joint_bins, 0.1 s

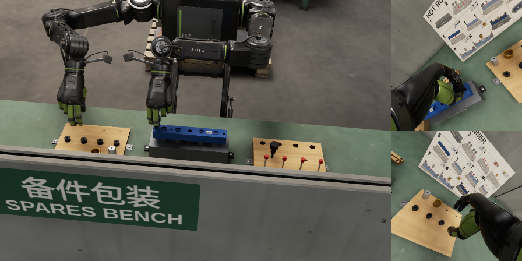R joints 66 70 -55 109 65 -74 36, 505 -350 928, 0 0 -100, 100 1 0, 50, tips 15 14 124, 24 79 125, 6 80 125, -10 40 66, -21 39 59. L joints 96 -1 -87 83 60 -91 82, 507 -104 946, -3 3 -100, -100 -1 3, 20, tips 16 -27 124, 24 -62 125, 6 -63 126, -10 -43 57, -21 -40 53. Torso joints 333. Base. Camera 1545 74 1869, -73 -3 -68, -8 100 4

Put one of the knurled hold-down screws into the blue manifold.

128 128 128 128 128 128 128 135 128 128 128 128 128 128 128 128 128 128 128 128 128 128 128 128 128 128 128 128 128 128 15 128 128 128 128 128 128 128 128 128 128 128 128 128 128 128 128 128 128 128
